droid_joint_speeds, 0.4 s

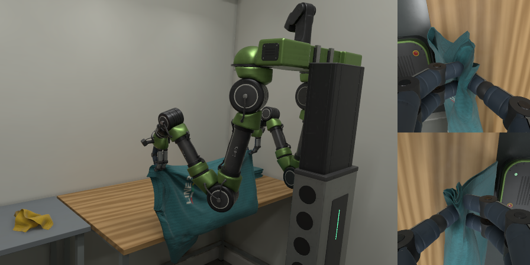R joints 12 1 146 13 -100 170, 439 -264 1082, 14 1 -99, -99 -10 -14, 2, tips 0 -13 145, 12 6 146, -12 7 146. L joints 28 5 141 28 -103 160, 439 340 1082, 13 -2 -99, 98 -17 14, 0, tips 0 9 145, 12 -8 146, -12 -9 146. Torso joints 660. Base. Camera -645 1125 1449, 72 -67 -16, -67 -74 5

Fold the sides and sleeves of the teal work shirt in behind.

[0.00, -0.01, 0.02, 0.00, 0.00, 0.00, 1.00, 0.000, 0.000, 0.000, 0.000, 0.000, 0.000, 0.000, 0.000, 0.000, 0.01, -0.01, 0.01, 0.01, 0.00, 0.00, 1.00, 0.000, 0.000, 0.000, 0.000, 0.000, 0.000, 0.000, 0.000, 0.000, 0.000, 0.240, 0.001, -0.002]
